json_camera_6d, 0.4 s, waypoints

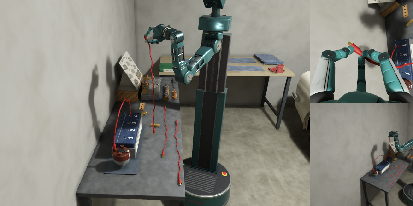R -44 -395 1623, -67 18 73, 17 98 -8, 17, tips 0 -30 153, 9 5 150, -9 5 150. Base. Camera 1069, -1 -90 -44
{"arm": {"position": [-0.044, -0.395, 1.623], "rotation": [0.725, -0.075, 0.684, 0.175, 0.982, -0.077], "gripper": 0.017, "thumb": [0.000, -0.030, 0.153], "index": [0.009, 0.005, 0.150], "middle": [-0.009, 0.005, 0.150]}, "base": [0.000, 0.000, 0.000]}

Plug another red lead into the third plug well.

{"arm": {"position": [-0.043, -0.396, 1.622], "rotation": [0.725, -0.075, 0.684, 0.175, 0.981, -0.078], "gripper": 0.012, "thumb": [0.000, -0.024, 0.151], "index": [-0.008, -0.005, 0.138], "middle": [0.008, -0.005, 0.138]}, "base": [0.000, 0.000, 0.000]}
